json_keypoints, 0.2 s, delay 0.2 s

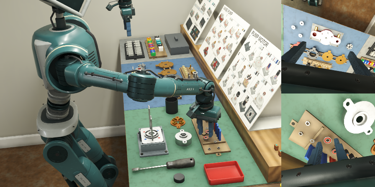R 536 -291 44, 5 5 -100, -75 66 -1, 31. L 327 349 302, 0 0 -100, 0 100 0, 110. Base. Camera 153 -1460 845, 10 89 -45, 98 -15 -8
{"right": {"points": [529.4, -297.1, 163.3, 555.1, -308.0, 43.8, 516.3, -274.1, 43.5]}, "left": {"points": [326.8, 349.1, 422.4, 326.7, 414.1, 302.4, 326.7, 284.1, 302.4]}, "base": [0.0, 0.0, 0.000]}

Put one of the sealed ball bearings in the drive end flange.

{"right": {"points": [524.8, -292.4, 163.3, 538.6, -315.9, 43.6, 528.1, -265.5, 43.6]}, "left": {"points": [326.7, 349.3, 422.6, 326.7, 414.3, 302.6, 326.7, 284.3, 302.6]}, "base": [-0.1, -0.2, 0.000]}
